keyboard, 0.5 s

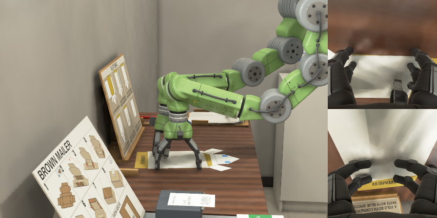R -16 611 1804, -16 98 -14, 4 -13 -99, 41, tips 19 -27 130, 18 30 130, -18 30 130, -18 -30 130. L 46 602 1705, 0 100 1, -100 0 -3, 120, tips 19 68 147, 18 -68 147, -18 -69 147, -18 68 147. Base. Camera 617, 0 24 97, 100 0 0

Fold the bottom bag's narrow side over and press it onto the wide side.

R> d45 w1 z4 thumb 0 -2 0 L> middle 0 1 -1 ring 0 1 0
